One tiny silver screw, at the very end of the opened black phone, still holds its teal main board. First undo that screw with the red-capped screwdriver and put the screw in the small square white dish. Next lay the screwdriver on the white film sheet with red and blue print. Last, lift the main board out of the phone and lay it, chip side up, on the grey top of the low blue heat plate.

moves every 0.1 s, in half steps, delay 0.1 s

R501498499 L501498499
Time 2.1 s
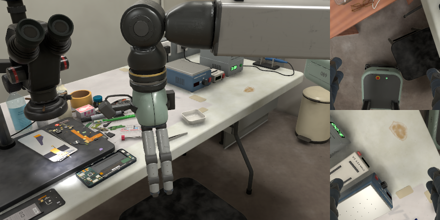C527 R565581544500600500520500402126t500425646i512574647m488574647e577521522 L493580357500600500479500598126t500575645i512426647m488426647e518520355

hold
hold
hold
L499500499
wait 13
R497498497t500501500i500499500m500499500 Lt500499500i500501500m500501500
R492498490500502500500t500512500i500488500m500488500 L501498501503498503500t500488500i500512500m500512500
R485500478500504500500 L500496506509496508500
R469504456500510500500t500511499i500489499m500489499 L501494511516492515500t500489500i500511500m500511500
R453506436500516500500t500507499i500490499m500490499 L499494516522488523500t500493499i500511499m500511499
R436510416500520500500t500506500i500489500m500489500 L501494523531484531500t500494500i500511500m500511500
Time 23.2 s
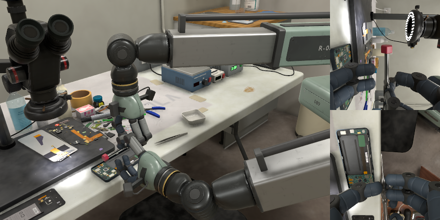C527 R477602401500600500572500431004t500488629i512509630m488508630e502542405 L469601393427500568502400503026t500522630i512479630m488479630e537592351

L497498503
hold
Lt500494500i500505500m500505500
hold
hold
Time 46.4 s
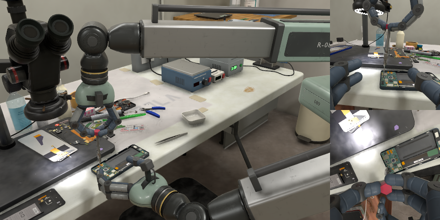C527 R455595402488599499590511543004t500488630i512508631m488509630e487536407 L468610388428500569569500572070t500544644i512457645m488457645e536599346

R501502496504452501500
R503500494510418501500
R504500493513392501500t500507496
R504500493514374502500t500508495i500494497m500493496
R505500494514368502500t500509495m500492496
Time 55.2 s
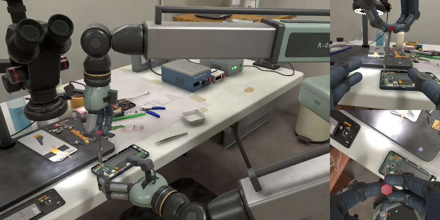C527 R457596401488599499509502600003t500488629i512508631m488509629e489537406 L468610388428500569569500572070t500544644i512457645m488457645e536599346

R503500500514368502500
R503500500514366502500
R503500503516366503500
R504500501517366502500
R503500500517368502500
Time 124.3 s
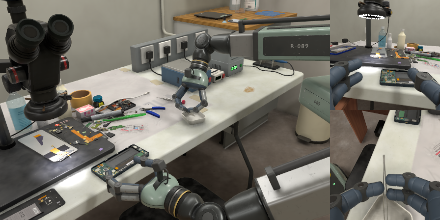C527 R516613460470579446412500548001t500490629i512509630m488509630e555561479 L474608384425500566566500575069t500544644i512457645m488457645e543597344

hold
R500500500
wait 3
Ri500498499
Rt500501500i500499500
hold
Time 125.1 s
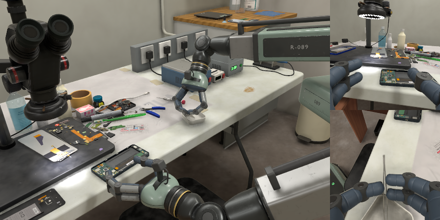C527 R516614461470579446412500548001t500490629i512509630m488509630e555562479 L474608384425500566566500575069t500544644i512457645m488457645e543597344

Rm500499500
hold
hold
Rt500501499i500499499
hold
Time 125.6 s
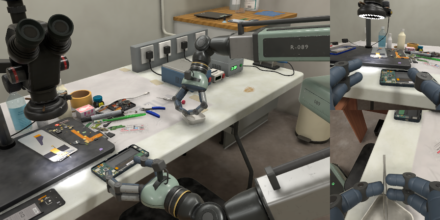C527 R516614461470579446412500548002t500490630i512509630m488509631e555562479 L474608384425500566566500575069t500544644i512457645m488457645e543597344

hold
hold
Rt500501500
hold
R501496499
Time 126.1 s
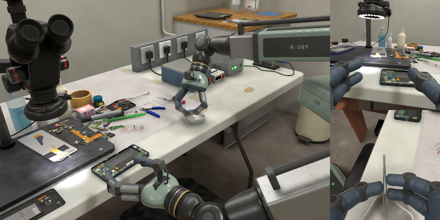C527 R516614461470579446412500548002t500490630i512509630m488509631e555562479 L474608384425500566566500575069t500544644i512457645m488457645e543597344

R501492499i500500501
R501486499t500501499
R499482499
R499476499
R499472499
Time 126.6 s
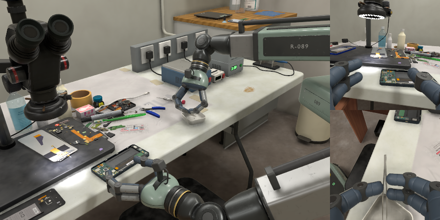C527 R516612460470579447412500548003t500489630i512510631m488509631e555560479 L474608384425500566566500575069t500544644i512457645m488457645e543597344

R501472499
R501476499
R500482500
R500488500
hold
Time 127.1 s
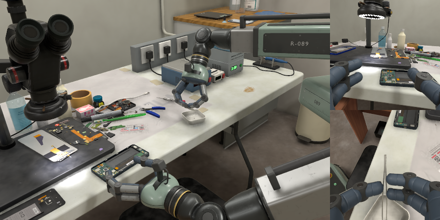C527 R516607460470579447412500548003t500489630i512510631m488509631e555556479 L474608384425500566566500575069t500544644i512457645m488457645e543597344

hold
hold
R500498497503494503500i500499498
R497498494507486507500
R495500490518472513500
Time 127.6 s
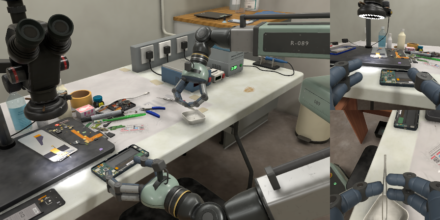C527 R516607460471579447411498546003t500489630i512510631m488509631e555556479 L474608384425500566566500575069t500544644i512457645m488457645e543597344

R492502488526458518500i500499500
R491504483534444525500
R489504482538432529500
R489506479541426529500
R489506479541422526500
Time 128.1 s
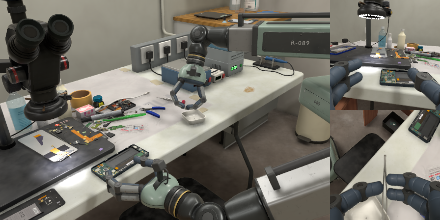C527 R514608457476586455403476507003t500489630i512510631m488509631e551554474 L474608384425500566566500575069t500544644i512457645m488457645e543597344

R489506479540420525500
R489506479537420522500
R489506479536418519500
R489504479536418517500
R489504479533416514500
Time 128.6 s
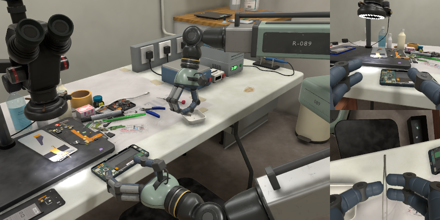C527 R512610453483594469425468443003t500489630i512510631m488509631e546552464 L474608384425500566566500575069t500544644i512457645m488457645e543597344

R489506479532414512500
R488506478530414508500
R488506478529412507500
R488506478527412503500
R489508479526412501500
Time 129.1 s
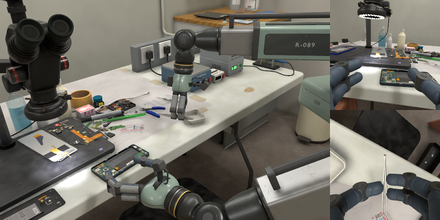C527 R509612449492598484480483404003t500489630i512510631m488509631e539550453 L474608384425500566566500575069t500544644i512457645m488457645e543597344

R488508481525416499500
R489510482521420497500
R491516483517432496500
R495526488512446495500
R497536492508466497500
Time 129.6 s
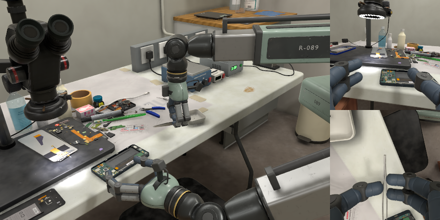C527 R507615446499600498539498408003t500489630i512510631m488509631e533552444 L474608384425500566566500575069t500544644i512457645m488457645e543597344

R498542496504482498500
R499544499
R500540500
R500532500
R501522499
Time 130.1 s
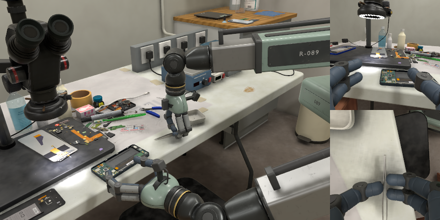C527 R507624445500600500550500413003t500489630i512510631m488509631e531559441 L474608384425500566566500575069t500544644i512457645m488457645e543597344

R500514500
R500508500
R500504500
Rm500499500
Ri500499500m500499500
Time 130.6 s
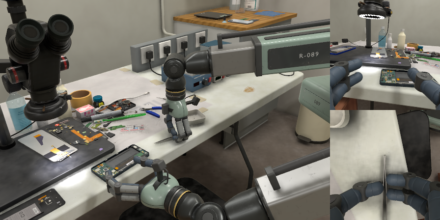C527 R507627445500600500549500413003t500489630i512510631m488509631e531562441 L474608384425500566566500575069t500544644i512457645m488457645e543597344

Rt500499500i500501500m500501500
Rt500496500i500504500m500504500
Rt500494500i500506500m500506500
Rt500493500i500506500m500507500
Rt500496500m500505500
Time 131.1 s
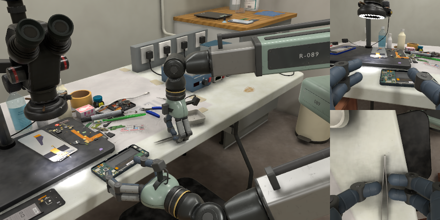C527 R507627445500600500549500413011t500485630i512513631m488513631e531562441 L474608384425500566566500575069t500544644i512457645m488457645e543597344

Rt500499500i500502500m500502500
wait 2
R501492499
R501484499
R501470499
R500458500
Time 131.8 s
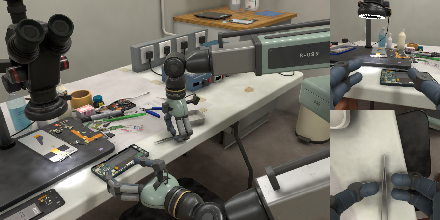C527 R507625445500600500549500413016t500483630i512516631m488516631e531561441 L474608384425500566566500575069t500544644i512457645m488457645e543597344

R499450507500502500500
R497448521500508500500t500497500i500503500m500503500
R493464556500524500500
R491480591500540497500
R488496618500550497500
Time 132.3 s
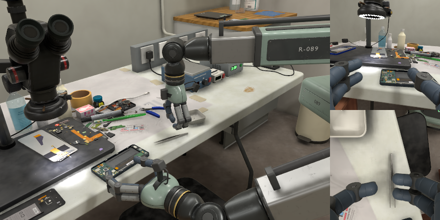C527 R506616451500600500542500409021t500481630i512518631m488518631e531554444 L474608384425500566566500575069t500544644i512457645m488457645e543597344

R487500628500554497500
R486502630501554499500
R486502630501556499500
R487500631501556499500
R487500631501556499500
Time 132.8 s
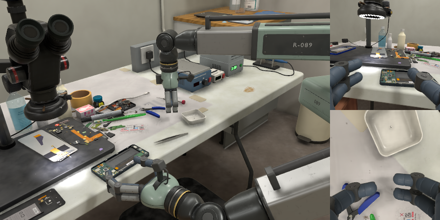C527 R503617479502600499502499400022t500480630i512519631m488519631e525554468 L474608384425500566566500575069t500544644i512457645m488457645e543597344

R487500631501554499500
R485500627501552499500
R488500615501548499500
R490500598501542499500
R494500570501530499500
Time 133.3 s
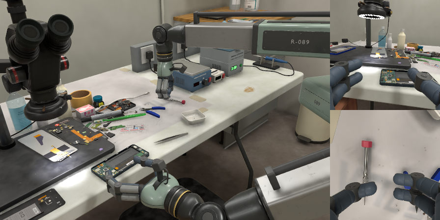C527 R500617507503600498462500407022t500480630i512519631m488519631e520554493 L474608384425500566566500575069t500544644i512457645m488457645e543597344

R495500544503520500500 L501498499
R498498523
hold
hold
R500498497500500500500
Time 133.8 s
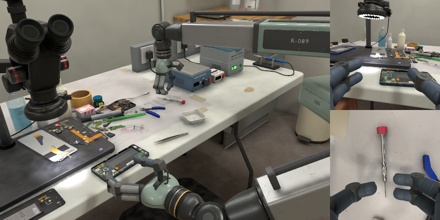C527 R499617515503600499451500413022t500480630i512519631m488519631e518555502 L474608384425500566566500575069t500544644i512457645m488457645e543597344

R500498497
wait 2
R500504500t500501500i500499500m500499500
R500512500
R501524501500502500500
R503530500
R503532500
R501526499
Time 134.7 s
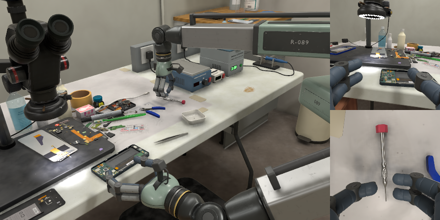C527 R499621515503600499451500413020t500481630i512518631m488518631e518558502 L474608384425500566566500575069t500544644i512457645m488457645e543597344

R500520500
R500516500
R500510500
R501506499
hold
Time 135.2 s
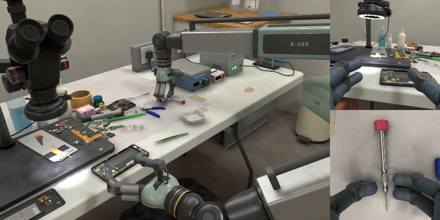C527 R499626515503600499451500413020t500481630i512518631m488518631e518562503 L474608384425500566566500575069t500544644i512457645m488457645e543597344

hold
Rt500505500i500495500m500495500
hold
Ri500495500m500495500
Rt500503500i500495500m500495500
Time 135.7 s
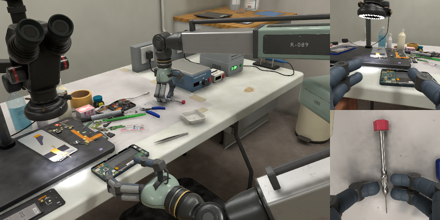C527 R499627515503600499451500413012t500485630i512515631m488514631e518563502 L474608384425500566566500575069t500544644i512457645m488457645e543597344

Rt500503500i500495500m500495500
Rt500503500i500495500m500495500
Rt500501500i500495500m500495500
Rt500500499i500499499m500499499
Rt500502497i500498498m500499498
Rt500505496i500497497m500498497
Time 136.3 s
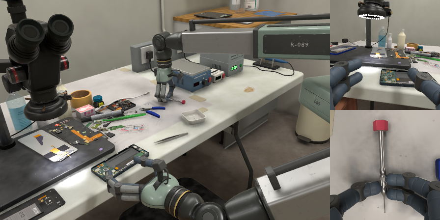C527 R499627515503600499451500413006t500486630i512509631m488509631e518563502 L474608384425500566566500575069t500544644i512457645m488457645e543597344

Rm500497498
Rt500505498m500496499
hold
hold
R499494499i500496498m500496498
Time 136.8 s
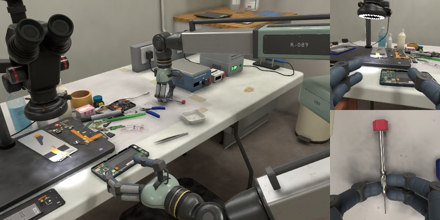C527 R499627515503600499451500413004t500488629i512509630m488509630e518563502 L474608384425500566566500575069t500544644i512457645m488457645e543597344

R499488499
R499476499
R501466499
R501456499
R497454492500498500500
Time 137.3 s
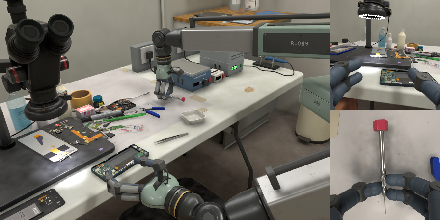C527 R499623515503600499451500413004t500488629i512509630m488509630e518560502 L474608384425500566566500575069t500544644i512457645m488457645e543597344

R483462468500490500500
R469476439500482500500
R455488416500474500500
R447492404500470500500
R444496398500468500500
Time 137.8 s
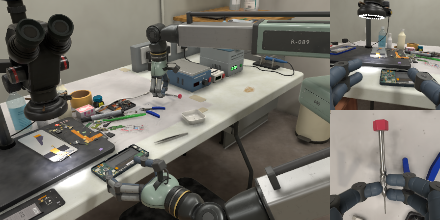C527 R493617505503600499461500408004t500488629i512509630m488509630e514554495 L474608384425500566566500575069t500544644i512457645m488457645e543597344

R442496397500466500500
R442498397500466500500
R444498395500468500500
R444498395500468500500
R444498395500468500500
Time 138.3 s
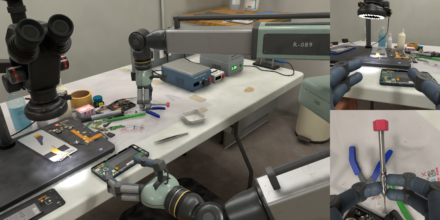C527 R480617482504600500485501401004t500488629i512509630m488509630e503554475 L474608384425500566566500575069t500544644i512457645m488457645e543597344

R444498398499468499500
R445500402497468500500
R458510424499476501500
R473522449499484501500
R487528475500492500500
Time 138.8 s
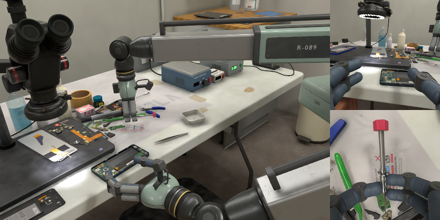C527 R469618462504600501508500400004t500488629i512509630m488509630e492555457 L474608384425500566566500575069t500544644i512457645m488457645e543597344

R495524490
R500514497
hold
hold
hold
hold
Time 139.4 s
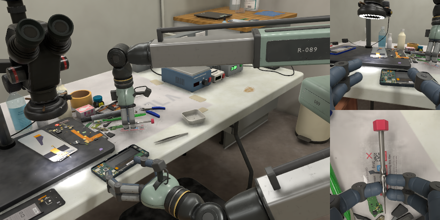C527 R468622459504600501510500401004t500488629i512509630m488509630e490559454 L474608384425500566566500575069t500544644i512457645m488457645e543597344

R500498500
hold
R499498501
hold
R501498501
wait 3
R500500500t500504499m500495497
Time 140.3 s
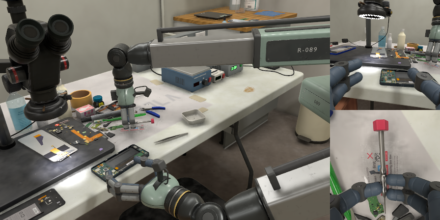C527 R468622460504600501510500401004t500488629i512509630m488509630e490559455 L474608384425500566566500575069t500544644i512457645m488457645e543597344

R500502500
R501508499
R503512500
R503516500
R503516500
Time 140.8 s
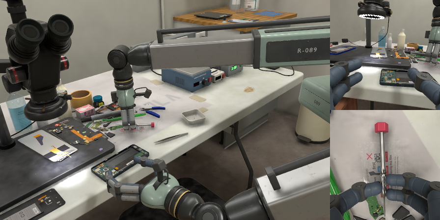C527 R468624460504600501510500401004t500488630i512509630m488508630e490560455 L474608384425500566566500575069t500544644i512457645m488457645e543597344

R503512500
R501508499
Rt500505497i500497499
Rt500504498m500497499
Rt500501500i500499500m500499500
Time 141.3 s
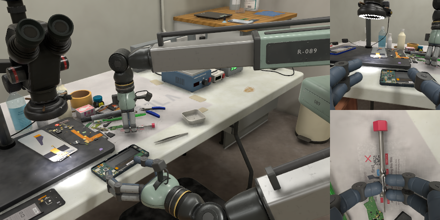C527 R468626460504600501510500401003t500488630i512508630m488508630e491562455 L474608384425500566566500575069t500544644i512457645m488457645e543597344

Rt500499500i500501500m500501500
Rt500496500i500503500m500503500
Rt500494500i500506500m500506500
Rt500492501i500510500m500510500
Rt500495500i500507501m500508501
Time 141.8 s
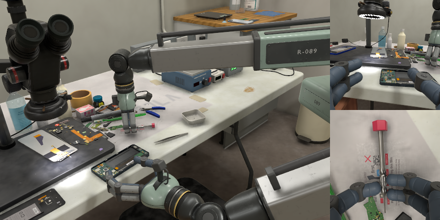C527 R468627460504600501510500401011t500484630i512512630m488512630e491563455 L474608384425500566566500575069t500544644i512457645m488457645e543597344

Rm500505501
Rt500498500
Rt500500499
Rt500501500
hold
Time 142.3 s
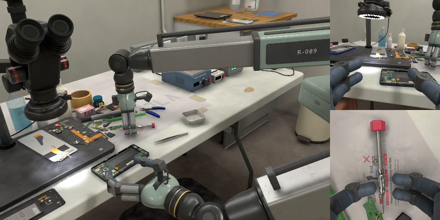C527 R468627460504600501510500401021t500480629i512518631m488518630e491563454 L474608384425500566566500575069t500544644i512457645m488457645e543597344

hold
hold
R500494500
R500486500
R500472500
R501458499
